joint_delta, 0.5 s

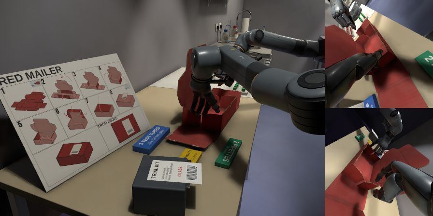R joints 15 58 -16 115 85 -56 -52, 562 -210 113, 35 11 -93, 22 96 19, 11, tips 16 27 123, 25 65 124, 6 44 72, -13 40 64. L joints 45 48 -49 105 69 -69 -35, 568 105 64, 18 24 -95, -7 97 23, 0, tips 66 -95 80, 27 -81 105, 6 -84 111, -16 -79 106. Torso joints 688. Base. Camera 354 867 404, 39 -85 -36, -91 -41 -1

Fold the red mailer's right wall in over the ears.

R604449564127798172232505t501497501i500504501m500500503r500500502 L504494489488491494504500t500500500i500499501m500498501r500500500 B500500500
